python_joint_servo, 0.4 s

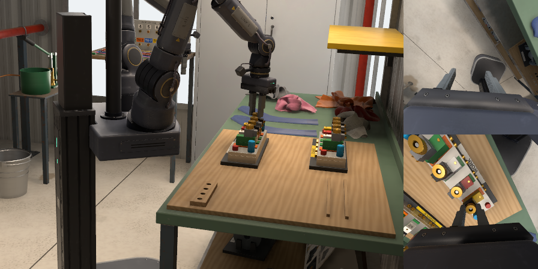R joints -22 17 -28 115 -16 49 161, 387 -254 129, 0 1 -100, -40 92 1, 24. L joints 26 2 7 115 -23 58 3, 336 360 168, 0 0 -100, 18 -98 0, 70. Torso joints 539. Base. Camera -491 -1883 562, 37 89 -27, 93 -38 4
right.servo_j([-0.380, 0.295, -0.489, 2.010, -0.272, 0.857, 2.818])
right.gripper.move(0.024)
left.servo_j([0.459, 0.041, 0.128, 2.002, -0.402, 1.020, 0.048])
left.gripper.move(0.070)
torso.move(0.539)
base.move(0.000, 0.000, 0.000)

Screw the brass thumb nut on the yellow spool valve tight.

right.servo_j([-0.380, 0.297, -0.488, 2.010, -0.273, 0.857, 2.820])
right.gripper.move(0.039)
